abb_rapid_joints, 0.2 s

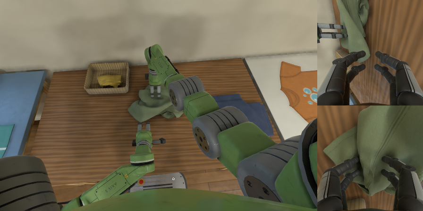R joints -16 48 9 22 150 105 -14, 594 -31 43, -16 1 -99, -99 5 16, 54, tips 19 -35 146, 18 35 146, -18 35 146, -18 -36 146. L joints -59 -44 29 108 -16 -83 88, 353 39 76, 71 -2 -70, -70 1 -71, 21, tips 18 19 146, 18 -18 146, -18 -19 146, -18 19 147. Torso joints 779. Base. Head -5 62. Camera 97 -5 807, 47 -4 -88, -9 -100 0
T_ROB_R: MoveAbsJ [-16.5,47.7,8.5,22.3,149.9,105.4,-14.1], vmax, fine, tool0;
T_ROB_R: g_MoveTo 54.0;
T_ROB_R: Set_thumb [18.6,-34.9,146.2];
T_ROB_R: Set_index [18.4,35.1,146.5];
T_ROB_R: Set_middle [-18.4,35.1,146.4];
T_ROB_R: Set_ring [-18.4,-35.5,146.3];
T_ROB_L: MoveAbsJ [-59.0,-44.0,28.9,108.2,-15.9,-83.0,88.0], vmax, fine, tool0;
T_ROB_L: g_MoveTo 21.4;
T_ROB_L: Set_thumb [18.3,19.0,146.3];
T_ROB_L: Set_index [18.4,-18.4,146.5];
T_ROB_L: Set_middle [-18.4,-18.8,146.3];
T_ROB_L: Set_ring [-18.4,18.6,146.5];
Set_torso [779.2];
Set_base [0.0,0.0,0.0];
Set_head [-5.1,62.0];

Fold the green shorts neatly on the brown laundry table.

T_ROB_R: MoveAbsJ [-16.5,48.1,7.8,22.1,150.2,104.7,-13.8], vmax, fine, tool0;
T_ROB_R: g_MoveTo 45.5;
T_ROB_R: Set_thumb [18.6,-31.3,146.2];
T_ROB_R: Set_index [18.4,30.3,146.5];
T_ROB_R: Set_middle [-18.4,30.5,146.4];
T_ROB_R: Set_ring [-18.4,-30.9,146.3];
T_ROB_L: g_MoveTo 21.8;
T_ROB_L: Set_thumb [18.3,19.1,146.4];
T_ROB_L: Set_index [18.4,-18.7,146.5];
T_ROB_L: Set_middle [-18.4,-19.1,146.3];
T_ROB_L: Set_ring [-18.4,18.8,146.6];
Set_base [0.0,0.1,0.0];
